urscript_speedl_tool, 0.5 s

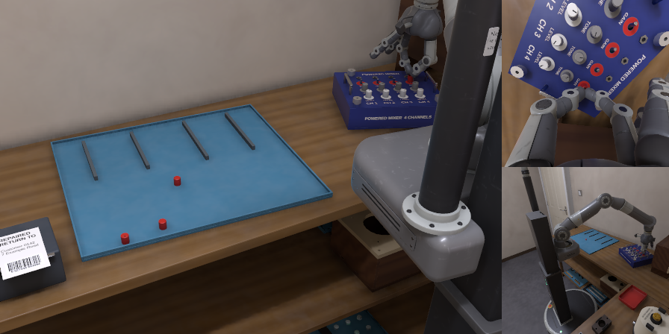R 443 638 1478, -3 100 4, -60 -5 80, 0, tips 0 -11 176, 30 114 166, 0 7 177, -30 114 166. Base. Camera 1549, 0 55 84, 100 0 0

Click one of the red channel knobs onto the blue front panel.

speedl(in_tool([0.001, -0.002, 0.030, 0.00, 0.00, 0.00]), a=5)
rq_move(254)
set_thumb([0.000, 0.057, -0.036])
set_index([0.000, -0.003, 0.001])
set_middle([0.000, -0.079, -0.059])
set_ring([0.000, -0.001, 0.001])
set_base([0.000, 0.000, 0.000])
